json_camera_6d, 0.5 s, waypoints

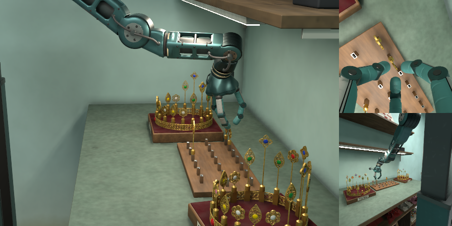R 180 26 1433, 23 93 30, 57 12 -81, 21, tips 0 -19 153, 16 9 152, -16 9 152. Base. Camera 534, 1 -96 -28
{"arm": {"position": [0.180, 0.026, 1.433], "rotation": [0.789, -0.354, 0.502, 0.570, 0.119, -0.813], "gripper": 0.021, "thumb": [0.000, -0.019, 0.153], "index": [0.016, 0.009, 0.152], "middle": [-0.016, 0.009, 0.152]}, "base": [0.000, 0.000, 0.000]}

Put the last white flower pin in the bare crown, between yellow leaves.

{"arm": {"position": [0.177, 0.056, 1.442], "rotation": [0.790, -0.352, 0.502, 0.570, 0.120, -0.813], "gripper": 0.008, "thumb": [0.000, -0.011, 0.153], "index": [0.010, 0.006, 0.152], "middle": [-0.010, 0.005, 0.153]}, "base": [0.000, 0.000, 0.000]}
